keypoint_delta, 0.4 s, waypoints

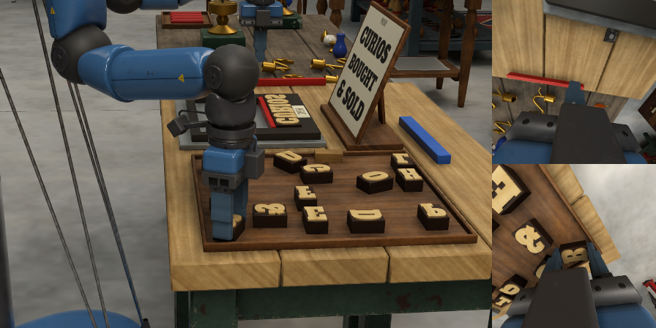R -13 509 1076, 0 100 0, -33 0 -95, 49. L 41 454 1860, 0 100 -1, -99 0 -11, 0. Base. Camera 536, 1 36 93, 100 -2 0

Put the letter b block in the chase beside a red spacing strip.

R500485500497501490503501509 L500500499500500500500500500 B500500500
